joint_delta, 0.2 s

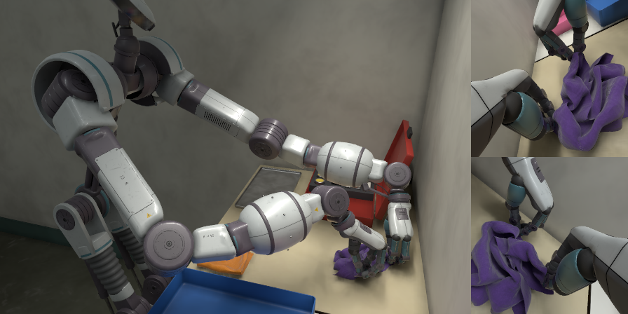R joints 64 21 -53 83 24 -69 39, 836 -36 57, 0 0 -100, 99 13 0, 0, tips 20 50 154, 30 63 155, 6 62 154. L joints 77 7 -27 31 61 -72 -71, 919 96 30, -1 0 -100, -31 95 0, 0, tips 21 -53 151, 31 -69 155, 6 -68 153. Torso joints 511. Base. Camera 805 -1062 802, -31 87 -38, 94 33 0

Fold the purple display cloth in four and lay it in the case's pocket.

R504502502506510496490500t503520492i499486495m500495498 L478521500581488483567500t503488496i499512496m500502500
